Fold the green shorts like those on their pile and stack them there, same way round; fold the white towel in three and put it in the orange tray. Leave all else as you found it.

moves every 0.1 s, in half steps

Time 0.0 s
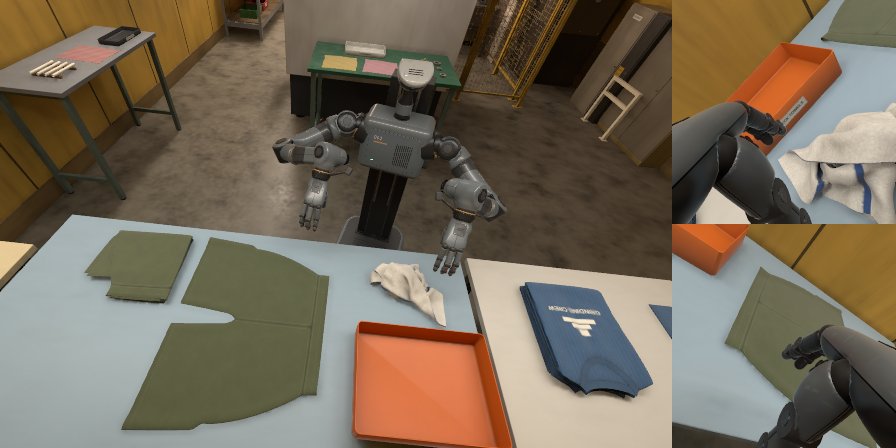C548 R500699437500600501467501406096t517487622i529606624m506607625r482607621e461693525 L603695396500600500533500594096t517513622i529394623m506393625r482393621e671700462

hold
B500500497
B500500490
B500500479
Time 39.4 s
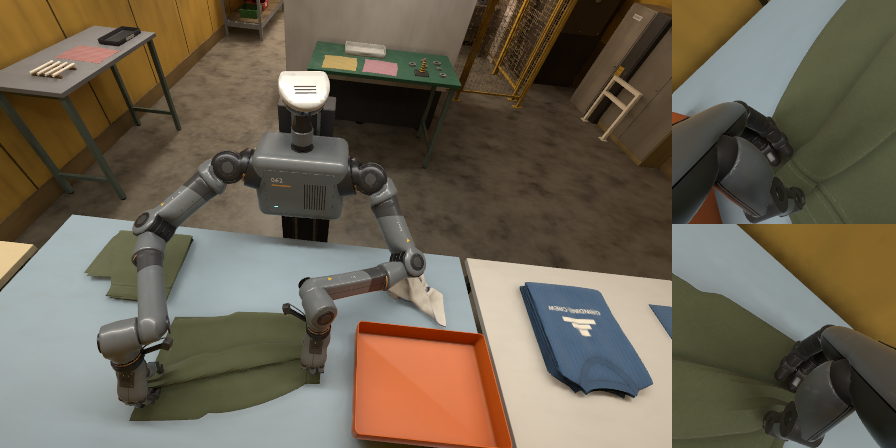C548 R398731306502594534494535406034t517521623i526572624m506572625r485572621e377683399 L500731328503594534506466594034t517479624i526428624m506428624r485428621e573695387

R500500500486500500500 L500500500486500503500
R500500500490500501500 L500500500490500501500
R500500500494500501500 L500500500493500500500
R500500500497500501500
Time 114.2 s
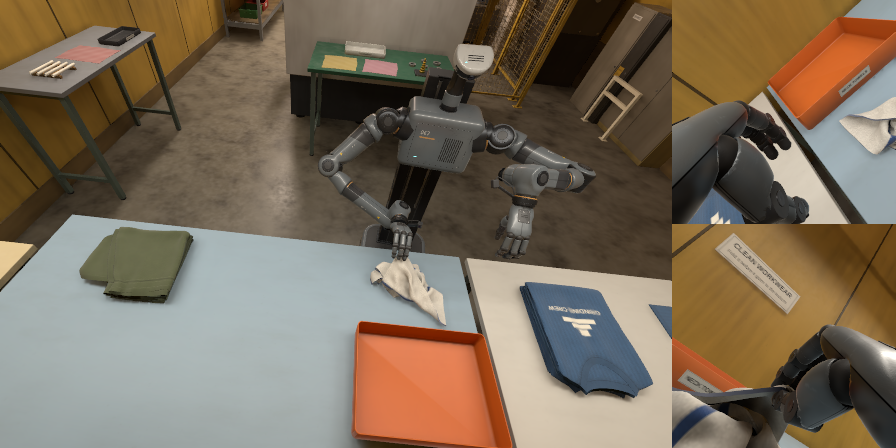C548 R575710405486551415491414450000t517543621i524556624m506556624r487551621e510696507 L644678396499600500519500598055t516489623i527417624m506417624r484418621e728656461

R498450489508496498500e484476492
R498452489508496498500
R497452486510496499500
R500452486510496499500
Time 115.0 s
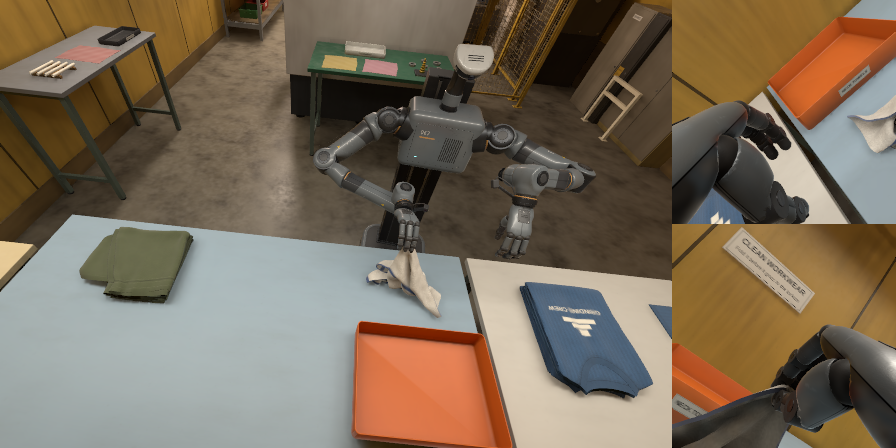C548 R574690399492564423493423437000t517543621i524556624m506556624r487551621e505685501 L644678396499600500519500598055t516489623i527417624m506417624r484418621e728656461

R500454483510496499500
R500458483508496498500
R498462484508498498500
R499472490506498499500e496476485
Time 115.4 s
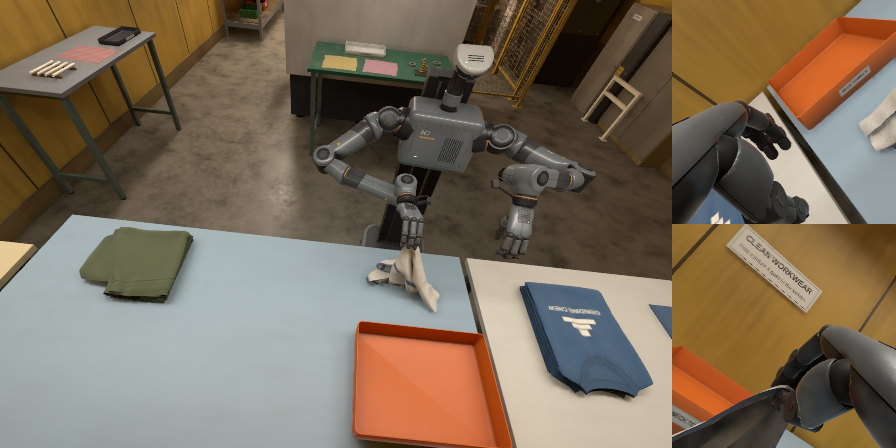C548 R574682395495569428495428431000t517543621i524556624m506556624r487550621e504681497 L644678396499600500519500598055t516489623i527417624m506417624r484418621e728656461

R500478493503498499500e495480489
R498490496
R498496499502500501500
R500500500
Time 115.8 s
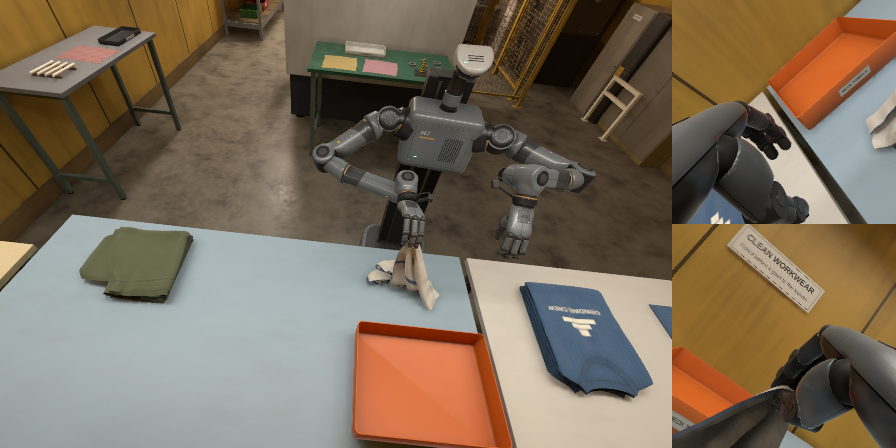C548 R574679394496570429495429430000t517543621i524556624m506556624r487550621e504678496 L644678396499600500519500598055t516489623i527417624m506417624r484418621e728656461

hold
hold
hold
R500496500 L500502500499500504500
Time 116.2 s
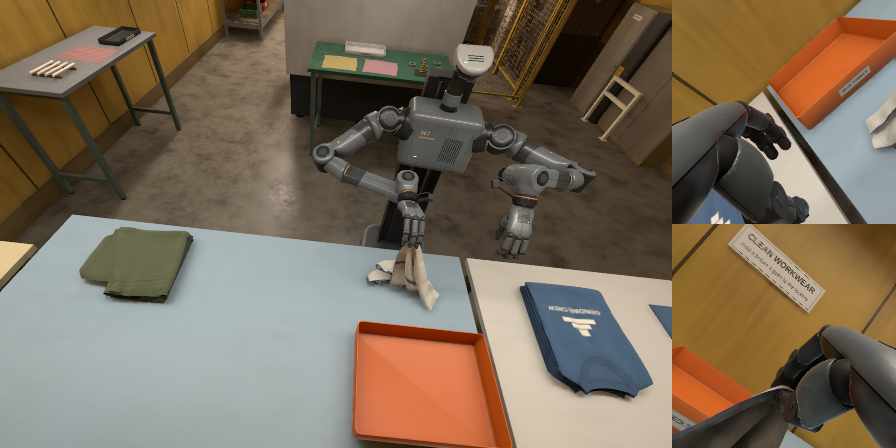C548 R574679394495571429495429430000t517543621i524556624m506556624r487550621e504678495 L644678396499600500519500598055t516489623i527417624m506417624r484418621e728656461

R500492500 L501502498499498509500
R500488500 L501504498500496514500
R501484498501500498500 L502508497501496520500
R499480497 L501510496502496523500
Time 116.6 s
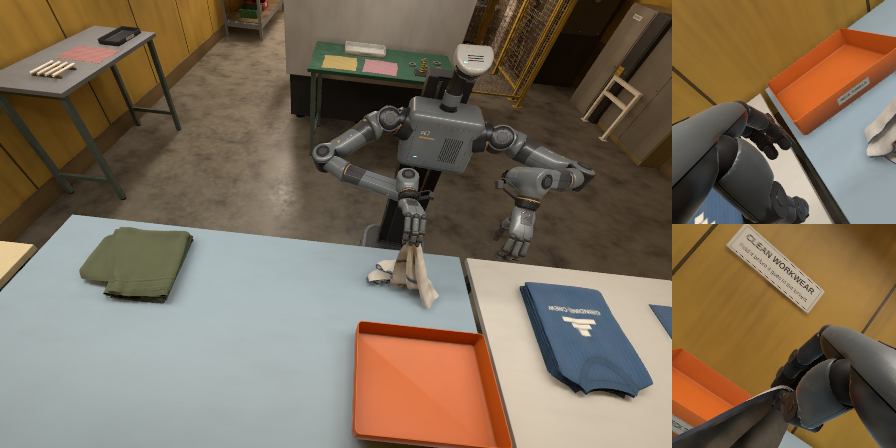C548 R574676394496571430495430429000t517543621i524556624m506556624r487550621e504677495 L644680396487599500516502599055t516489623i527417624m506417624r484418621e730657464

R499478497 L499510494499496526500
R499476497502500501500 L499512494498494528500
R500476500 L498512496499494526500
R500476500 L498514496499496526500
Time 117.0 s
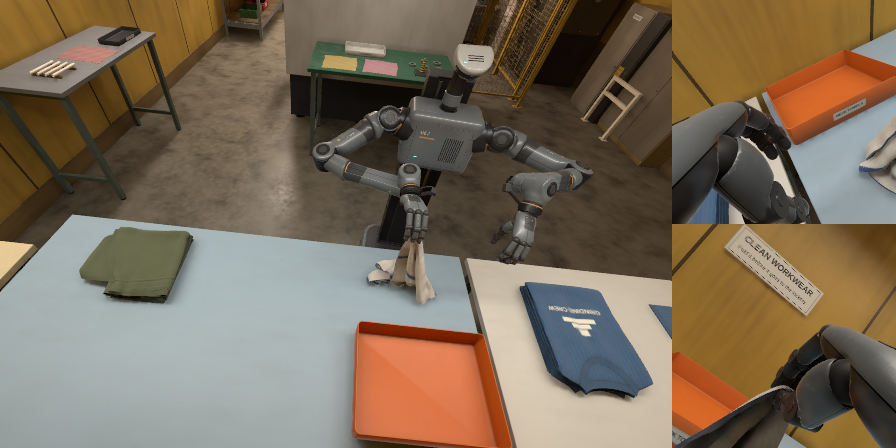C548 R574671393496572430495430429000t517543621i524556624m506556624r487550621e504675493 L643682394467594499512505599055t516489623i527417624m506417624r484418621e734660470

R501478498 L496514495501496527500
R501478498503500499500 L496514495501494527500
R499476497 L495514497498494528500
R499476497e497482493 L495516497498494528500
